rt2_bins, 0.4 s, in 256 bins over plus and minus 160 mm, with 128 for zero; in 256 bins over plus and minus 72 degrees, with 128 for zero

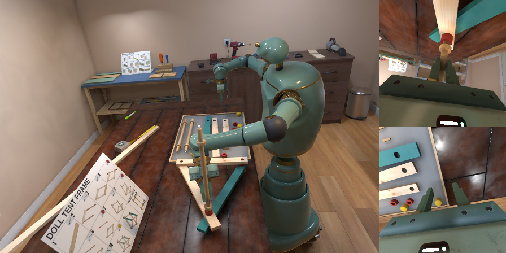R 379 -329 123, 0 0 -100, 0 -100 0, 48. L 432 625 135, -12 71 -70, -98 -18 -1, 14. Base. Camera 338 1314 825, 15 -87 -48, -99 -11 -12

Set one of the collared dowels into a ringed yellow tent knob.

0 128 128 128 128 128 128 145 128 128 126 128 128 128 255 128 128 128
